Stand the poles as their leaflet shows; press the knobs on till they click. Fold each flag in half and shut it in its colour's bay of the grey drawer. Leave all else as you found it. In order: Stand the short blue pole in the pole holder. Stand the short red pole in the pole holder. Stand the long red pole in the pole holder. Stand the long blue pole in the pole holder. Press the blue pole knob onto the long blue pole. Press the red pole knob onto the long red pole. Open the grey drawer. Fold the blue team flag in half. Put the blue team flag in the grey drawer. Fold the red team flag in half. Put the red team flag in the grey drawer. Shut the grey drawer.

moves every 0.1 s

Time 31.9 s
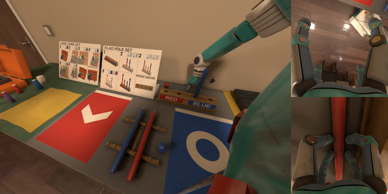C539 R579598380497599485409491460037t500474622i524500622m500525622r475500622e588496336 L389489269500600501574499567126t500573623i573500623m500427623r427500623e380453198 E458539

hold
Rt500503500i497500500m500497500r503500500
Rt500504500i495500500m500495500r505500500
Rt500504500
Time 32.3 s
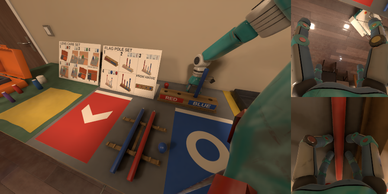C539 R579598380497599485409491460039t500473623i526500623m500526623r474500623e588495336 L389489269500600501574499567126t500573623i573500623m500427623r427500623e380453198 E458539

Rt500504500i495500500m500495500r505500500
Rt500504500i495500500m500495500r505500500
Rt500504500i495500500m500495500r505500500
Rt500504500i499500500m500499500r499500500
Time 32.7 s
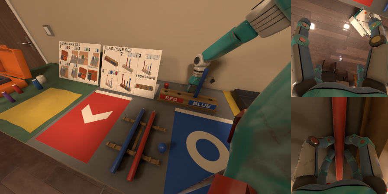C539 R579598380497599485409491460030t500478623i521500624m500521623r478500624e588495336 L389489269500600501574499567126t500573623i573500623m500427623r427500623e380453198 E458539

Rt500503498i493500497m500494497r507500497
Rt500509495i484500492m500484492r516500492
Rt500515492i476500487m500476487r525500487
Rt500515492i476500486m500477487r524500486
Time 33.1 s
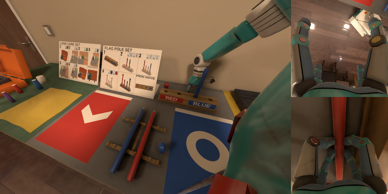C539 R579598380497599485409491460025t500480622i518500622m500519622r481500622e588495336 L389489269500600501574499567126t500573623i573500623m500427623r427500623e380453198 E458539

Rt500514493i478500488m500478488r523500487
hold
hold
R500489500
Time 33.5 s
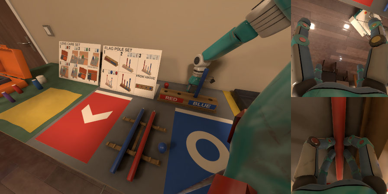C539 R579598380497599485409491460024t500481622i518500622m500518622r481500622e588495336 L389489269500600501574499567126t500573623i573500623m500427623r427500623e380453198 E458539

R500476500
R500462500502498502500e518461502
R499453500505494503500
R496446500507485501500
